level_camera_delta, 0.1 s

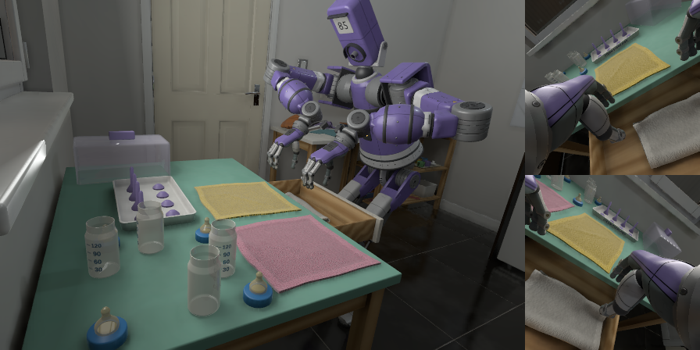R 104 304 1091, -2 100 -7, -88 -5 -47, 60, tips 15 9 125, 21 84 125, 4 84 126, -13 85 122. L 192 305 923, -7 100 2, 88 6 47, 60, tips 15 -10 124, 21 -84 125, 4 -84 125, -13 -85 122. Base. Camera 1142, 2 30 95, 100 -7 0

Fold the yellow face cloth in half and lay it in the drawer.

R484502483501502501496t500504500i500499500m500499500r500499500 L483501481499500499496t500496500i500501500m500501500r500501500 B500500500
